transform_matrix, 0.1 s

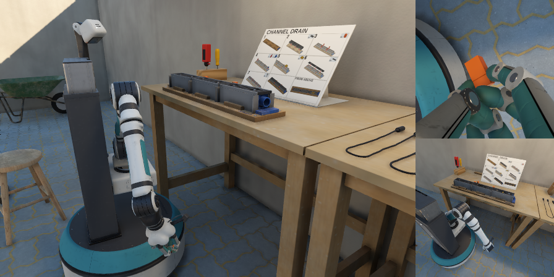R 106 -458 381, 31 17 -94, -83 -44 -35, 18, tips 0 29 97, 15 -4 150, 5 -10 114, -6 -9 116, -16 -5 151. Base. Camera -107 -1252 1100, 40 85 -34, 90 -43 -1
matrix: 0.466 -0.827 0.313 0.106 -0.885 -0.436 0.166 -0.458 -0.001 -0.354 -0.935 0.381; gripper: 0.018; thumb: 0.000 0.029 0.097; index: 0.015 -0.004 0.150; middle: 0.005 -0.010 0.114; ring: -0.006 -0.009 0.116; little: -0.016 -0.005 0.151
base: 0.000 0.000 0.000

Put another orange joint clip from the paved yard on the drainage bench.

matrix: 0.467 -0.827 0.314 0.106 -0.884 -0.436 0.167 -0.457 -0.002 -0.355 -0.935 0.399; thumb: 0.000 0.028 0.099; index: 0.009 -0.004 0.147; middle: -0.004 -0.012 0.106; ring: 0.003 -0.010 0.108; little: -0.009 -0.003 0.148
